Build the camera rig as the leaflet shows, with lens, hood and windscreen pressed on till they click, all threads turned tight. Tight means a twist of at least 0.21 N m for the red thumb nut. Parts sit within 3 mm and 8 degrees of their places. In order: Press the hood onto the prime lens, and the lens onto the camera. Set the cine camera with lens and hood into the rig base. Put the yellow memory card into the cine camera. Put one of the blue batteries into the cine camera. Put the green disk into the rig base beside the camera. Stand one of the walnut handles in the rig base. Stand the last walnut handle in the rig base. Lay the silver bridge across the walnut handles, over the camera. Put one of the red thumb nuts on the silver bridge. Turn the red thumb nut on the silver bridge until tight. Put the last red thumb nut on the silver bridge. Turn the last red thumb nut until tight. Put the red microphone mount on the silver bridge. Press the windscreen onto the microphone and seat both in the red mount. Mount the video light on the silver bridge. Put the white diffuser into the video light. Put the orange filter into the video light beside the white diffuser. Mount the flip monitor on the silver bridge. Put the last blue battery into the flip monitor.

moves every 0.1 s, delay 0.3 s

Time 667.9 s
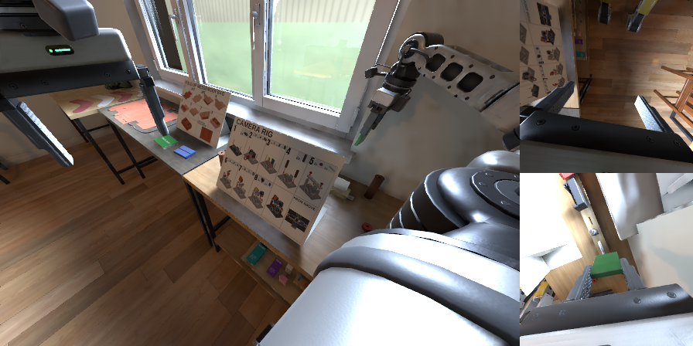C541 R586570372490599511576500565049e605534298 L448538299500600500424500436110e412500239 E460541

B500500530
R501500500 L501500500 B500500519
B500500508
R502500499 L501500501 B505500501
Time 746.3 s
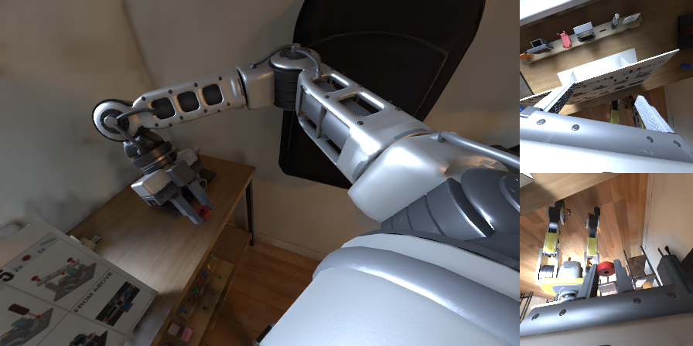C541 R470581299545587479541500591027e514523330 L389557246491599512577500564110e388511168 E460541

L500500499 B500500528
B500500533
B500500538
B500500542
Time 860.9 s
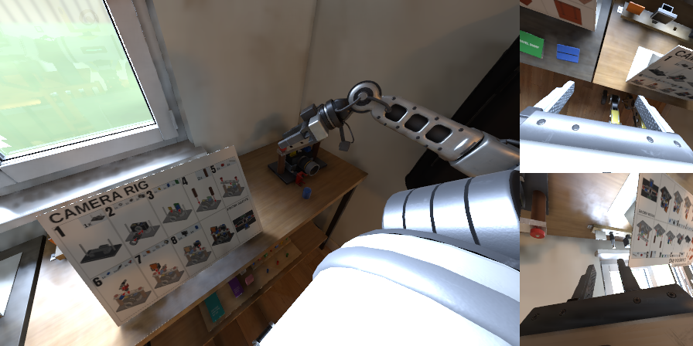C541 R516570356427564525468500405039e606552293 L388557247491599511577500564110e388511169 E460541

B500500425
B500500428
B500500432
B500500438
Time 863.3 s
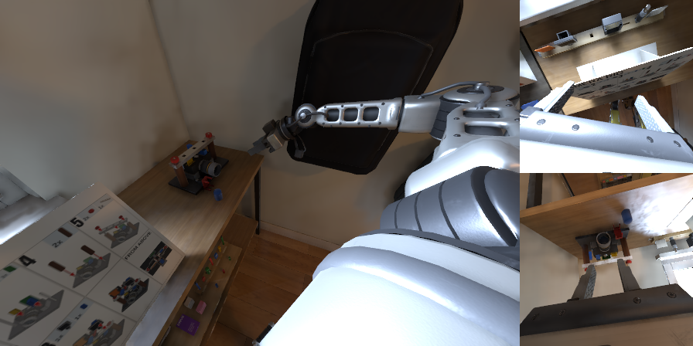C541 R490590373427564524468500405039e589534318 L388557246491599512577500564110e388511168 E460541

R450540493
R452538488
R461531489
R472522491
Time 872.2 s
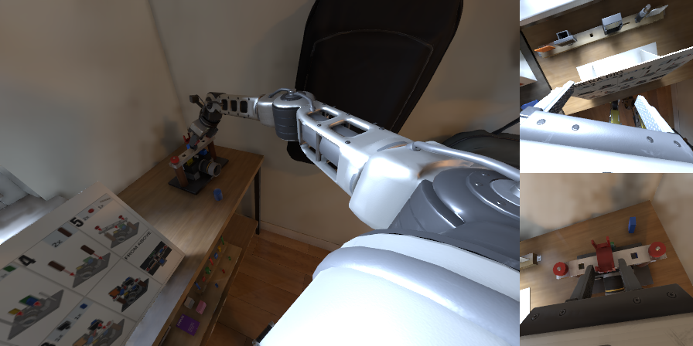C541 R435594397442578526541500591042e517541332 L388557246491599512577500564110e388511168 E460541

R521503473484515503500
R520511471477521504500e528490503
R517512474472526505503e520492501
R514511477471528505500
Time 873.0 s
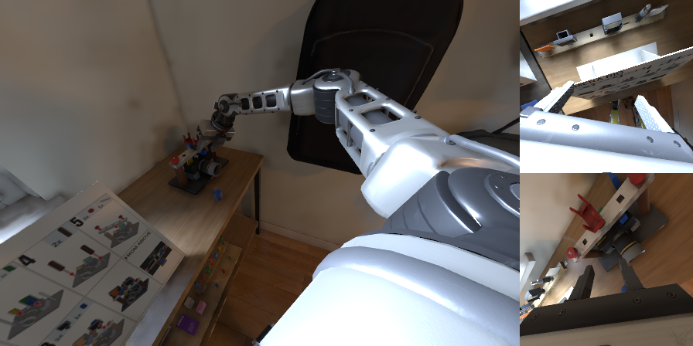C541 R449596380445582513575542552046e538533336 L388557246491599512577500564110e388511168 E460541

R513512482472530498500
R513512482473530497500
R513513483473530496503
R513516484473531495500
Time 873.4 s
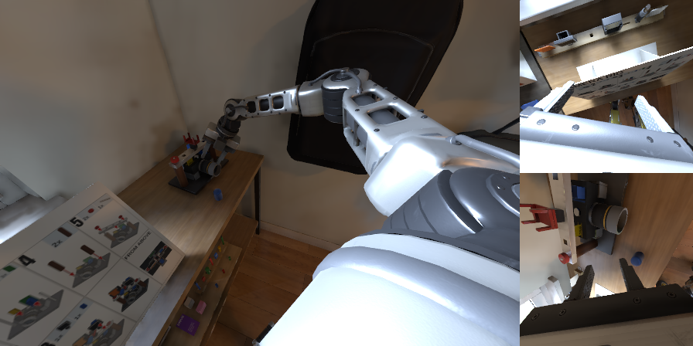C541 R454600371448585501585552493046e542532336 L388557246491599512577500564110e388511168 E460541

R512520487474531493500
R511525492474530492500
R508529497476529492500
R505531500483520494500
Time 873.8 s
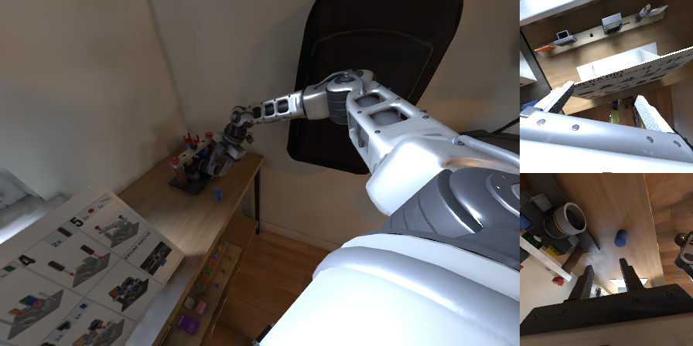C541 R460607364451587489570532437046e545533336 L388557246491599512577500564110e388511168 E460541

R503528501491511497500
R501517500
R500505500500501499500
hold
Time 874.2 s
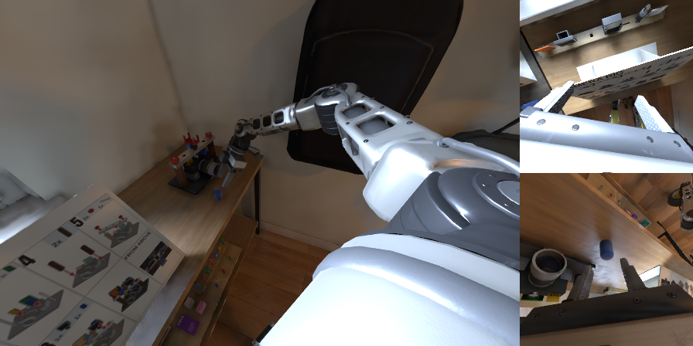C541 R463620363454587480544502410049e541539336 L388557246491599512577500564110e388511168 E460541

R500499500500500500500
hold
hold
hold
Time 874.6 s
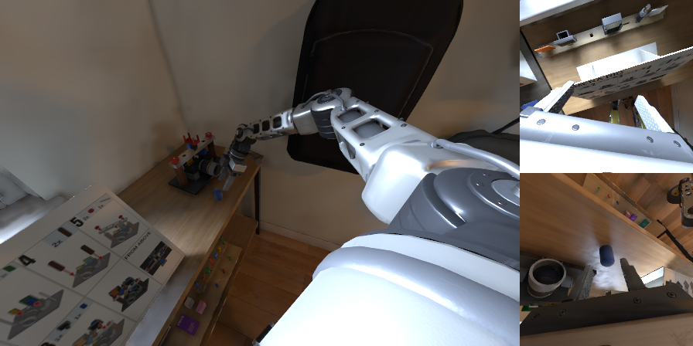C541 R464622363455587480542500409049e540541336 L388557246491599512577500564110e388511168 E460541

R495508498
R490516495
R487522494
R486525494
R488523495
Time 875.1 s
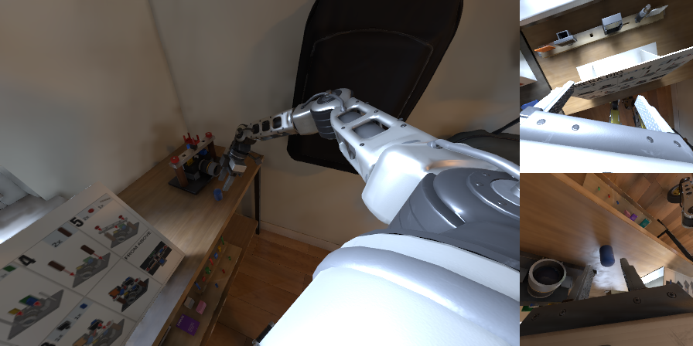C541 R463623363455587479542500409049e539542336 L388557246491599512577500564110e388511168 E460541

R491517496
R495509498
hold
hold
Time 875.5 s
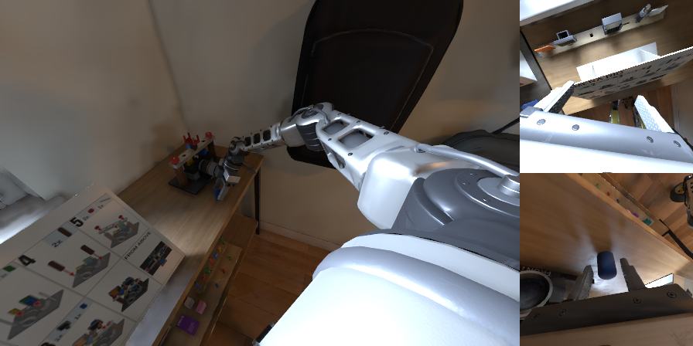C541 R458633360455587479542500409049e532549334 L388557246491599512577500564110e388511168 E460541

R501499500500500500474
hold
R500500500
hold
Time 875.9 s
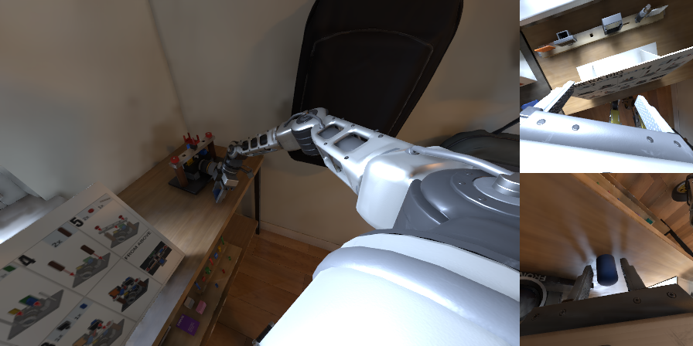C541 R456636359455587479542500409049e530551334 L388557246491599512577500564110e388511168 E460541

hold
R500500500500500500492
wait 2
R500490500
R501478501
R503465506e510475504
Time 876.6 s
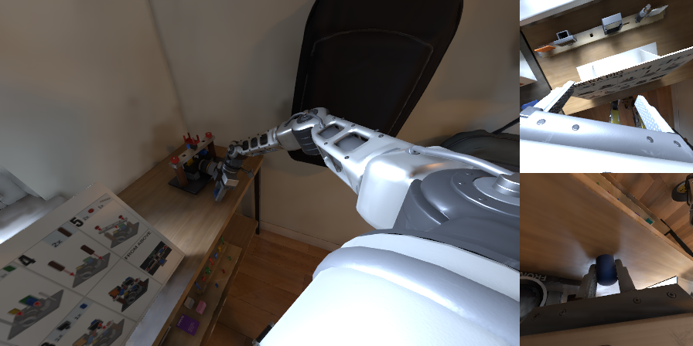C541 R456636359455587479542500409031e530551334 L388557246491599512577500564110e388511168 E460541

R506455511e511471504
R507450514
R508449514
R507449513
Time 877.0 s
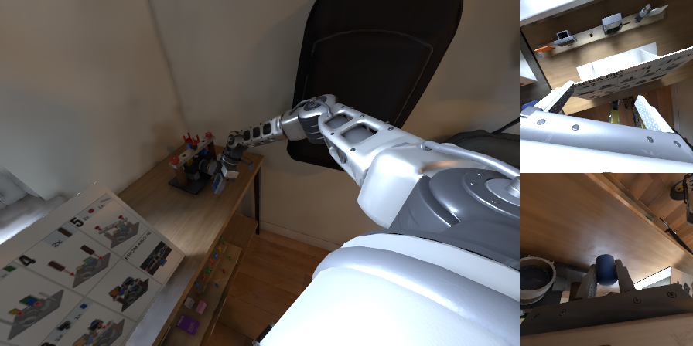C541 R457624361454587480541500409031e533545335 L388557246491599512577500564110e388511168 E460541

R507451512
R505462510
R503474508
R501487504
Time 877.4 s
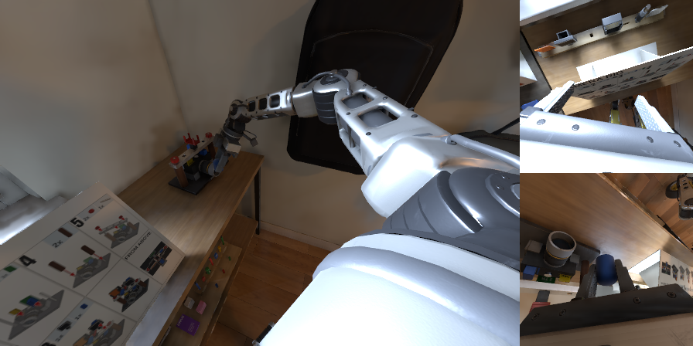C541 R460602367455587479542500409031e538533336 L388557246491599512577500564110e388511168 E460541

R500496501
hold
hold
R500500500 B500500503
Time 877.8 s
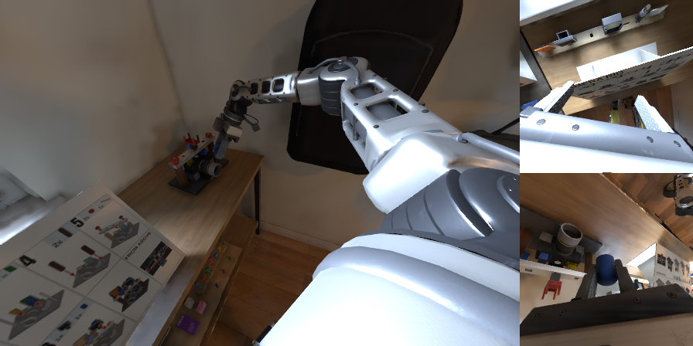C541 R462592370455587479542500409031e540528336 L388557246491599512577500564110e388511168 E460541

B500500510
B500500521
R499500499 B500500533
L499500499 B500500544
B500500552
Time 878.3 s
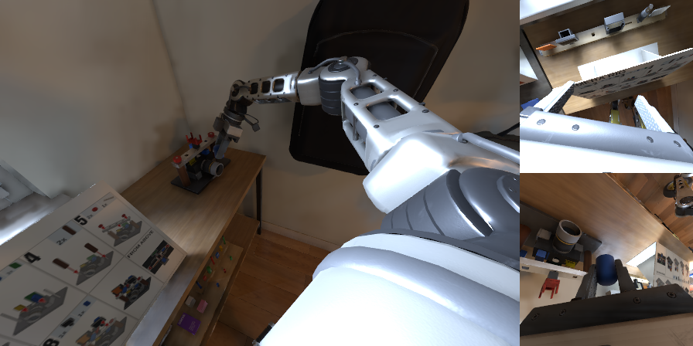C541 R462592370455587479542500409031e541528335 L388557246491599512577500564110e388511169 E460541

R499500500 L500500499 B500500560
R499500500 B500500566
L500500499 B500500571
B500500575
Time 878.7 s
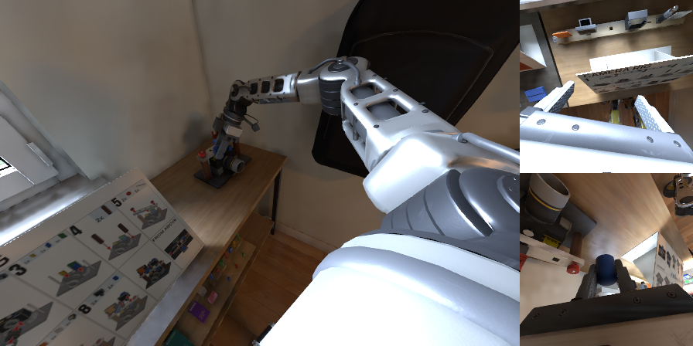C541 R461592370455587479542500409031e543528335 L388557246491599512577500564110e387511171 E460541

B500500577
B500500576
B500500574
R500500500 B500500571
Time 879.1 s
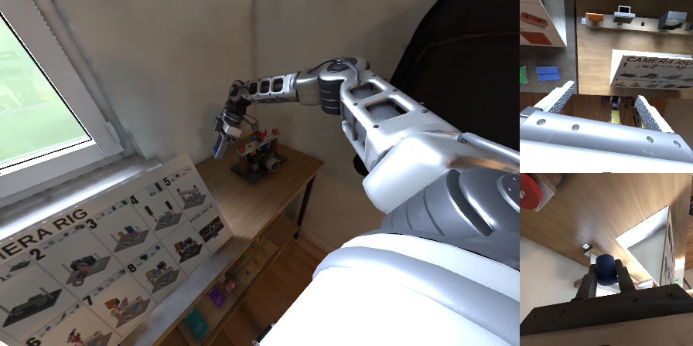C541 R461592370455587479542500409031e543528335 L388557246491599512577500564110e387511171 E460541

B500500566
B500500560
B500500552
B500500542
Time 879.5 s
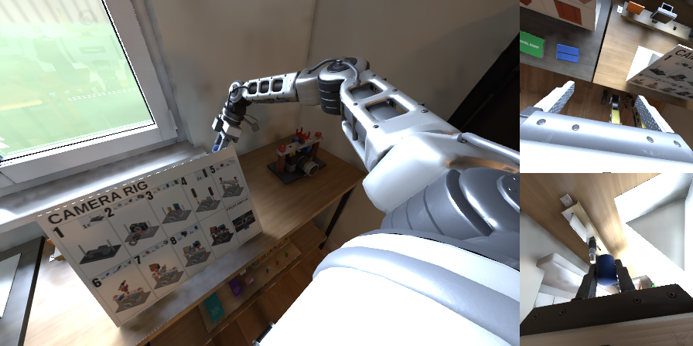C541 R461592370455587479542500409031e543528335 L388557246491599512577500564110e387511171 E460541

L500500501 B500500532
R501500501 B500500521
R502500501 B500500510
L501500501
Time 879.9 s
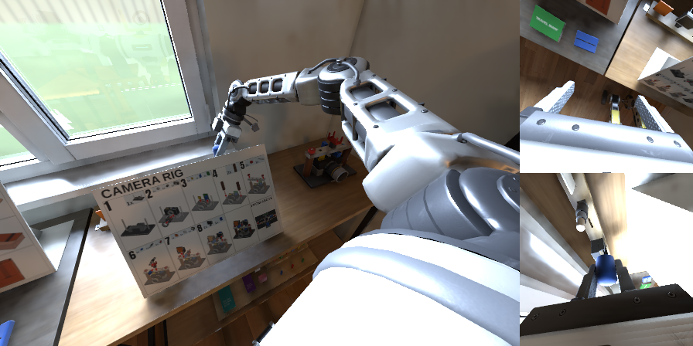C541 R461592370455587479542500409031e540528336 L388557246491599512577500564110e388511168 E460541

hold
R500499500
hold
hold
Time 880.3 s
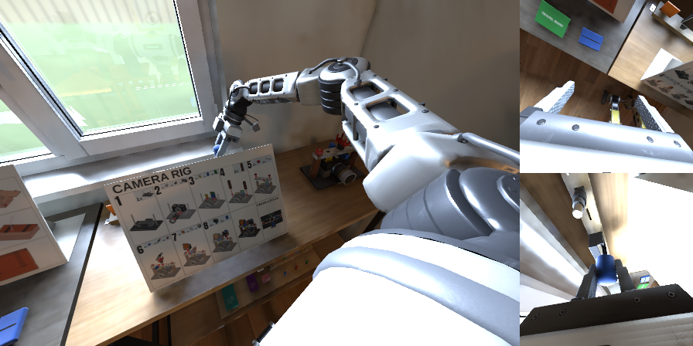C541 R462592370455587479542500409031e540528336 L388557246491599512577500564110e388511168 E460541

hold
R503505506500503500500
R507511513500507500500
R511519520500513500500
R513523525500517500500
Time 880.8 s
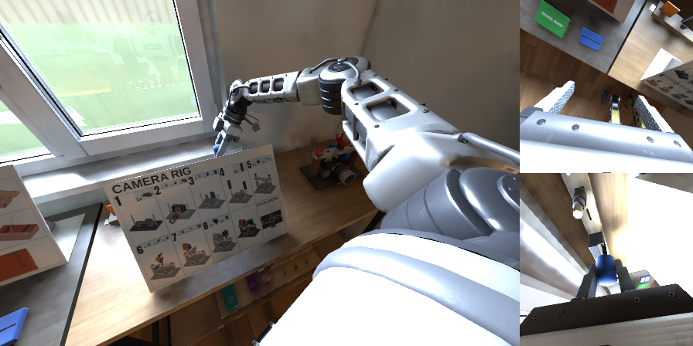C541 R462592370455587479542500409031e540528336 L388557246491599512577500564110e388511168 E460541

R512520522500514500500
R509514515500509500500
R504507508
hold
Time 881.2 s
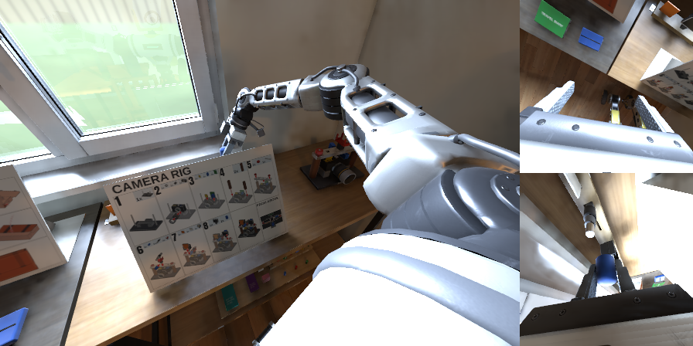C541 R466599378452587488525500403031e541531336 L388557246491599512577500564110e388511168 E460541

hold
R500500500
hold
hold
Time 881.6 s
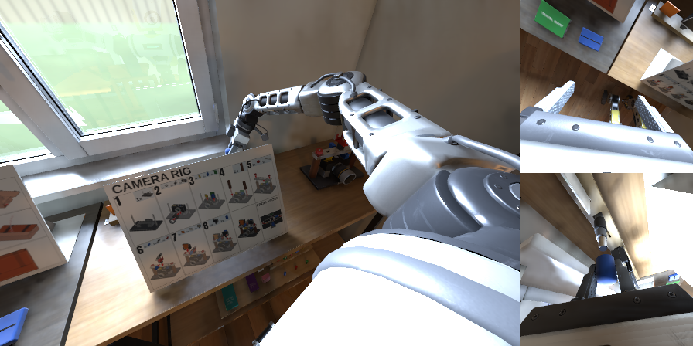C541 R468603382451587491517500401031e541534336 L388557246491599512577500564110e388511168 E460541

hold
R506501500
R511502500
R511503501500500501500
R508504501
R503505500
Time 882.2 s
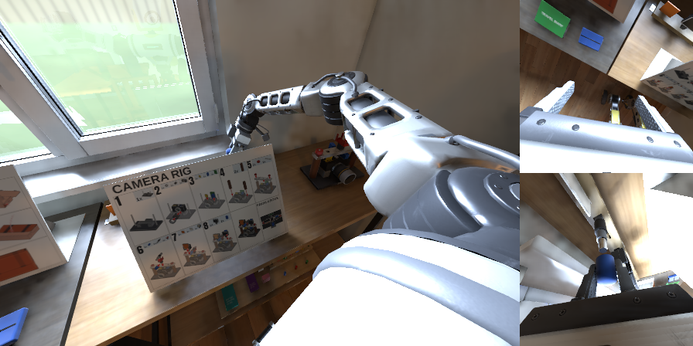C541 R470604382451587491517500401031e542534336 L388557246491599512577500564110e388511168 E460541

R501506500
R500507500
R500506500
hold
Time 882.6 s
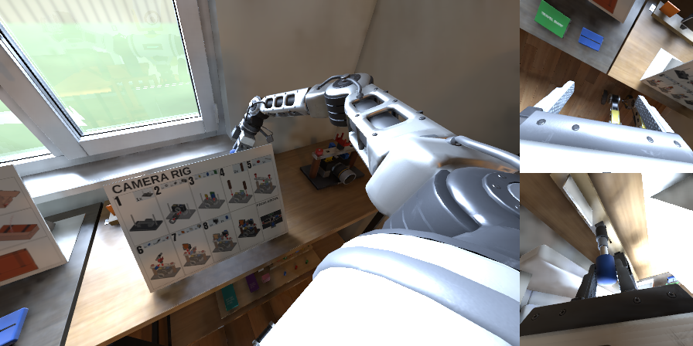C541 R472605383450586491517500401031e545535336 L388557246491599512577500564110e388511168 E460541

R501505500
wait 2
R501499500
R499494500
R490491499
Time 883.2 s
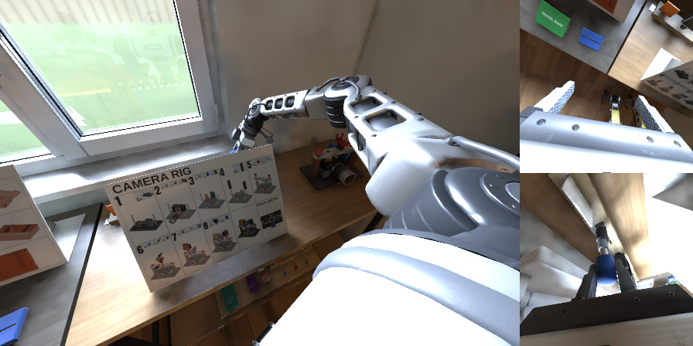C541 R472606383449586491517500401031e545536336 L388557246491599512577500564110e388511169 E460541

R484493497
R488496497
hold
R500500500
